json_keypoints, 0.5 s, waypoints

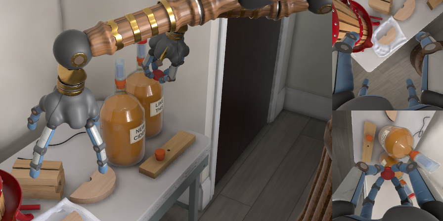R 400 -569 367, 25 -33 -91, 36 -84 40, 37, tips 0 -27 178, 28 0 178, 0 30 179, -29 0 178. L 645 -92 417, 17 -17 -97, -55 -84 5, 195, tips 0 110 179, 110 0 179, 0 -110 179, -110 0 179. Camera 455 842 1084, -5 -85 -52, -100 5 1
{"right": {"points": [369.8, -529.4, 476.4, 389.4, -544.8, 355.6, 410.2, -592.9, 378.7], "thumb": [0.0, -27.3, 178.5], "index": [28.0, 0.1, 178.4], "middle": [0.0, 29.6, 178.5], "ring": [-28.9, 0.1, 178.2]}, "left": {"points": [624.0, -71.7, 533.7, 585.6, -181.6, 422.1, 703.6, -1.7, 412.2], "thumb": [0.0, 109.8, 178.8], "index": [109.8, 0.0, 178.8], "middle": [0.0, -109.8, 178.8], "ring": [-109.8, 0.0, 178.8]}}

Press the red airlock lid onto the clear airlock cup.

{"right": {"points": [463.9, -560.1, 558.1, 474.3, -567.9, 436.9, 495.7, -602.7, 448.4], "thumb": [0.0, -13.1, 171.3], "index": [7.9, -0.2, 168.0], "middle": [0.1, 8.2, 167.9], "ring": [-8.5, 0.1, 167.9]}, "left": {"points": [623.5, -72.4, 533.8, 585.0, -182.3, 422.2, 703.1, -2.4, 412.3]}}
